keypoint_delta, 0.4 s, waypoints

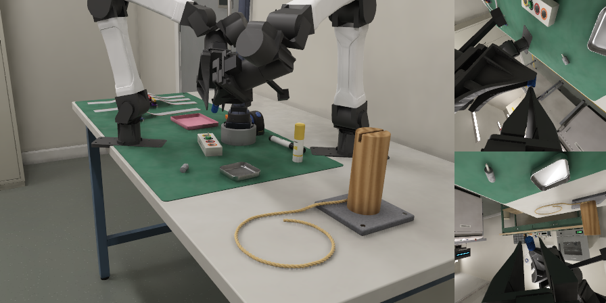R -24 218 955, 5 48 -88, 99 10 11, 33. L -16 202 928, -80 43 42, 1 71 -71, 2. Camera 372, 1 32 95, 100 -2 0

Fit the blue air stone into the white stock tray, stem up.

R499496509494500499503501500 L500500500500497503500504496
